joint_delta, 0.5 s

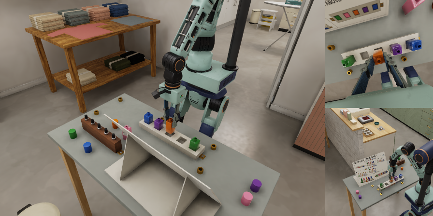R joints -45 29 -34 126 30 33 -12, 400 101 105, 0 1 -100, 0 -100 -1, 32. Torso joints 404. Base. Camera 994 540 701, -63 -52 -58, -65 76 2

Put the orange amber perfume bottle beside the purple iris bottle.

R513517514499512487488491
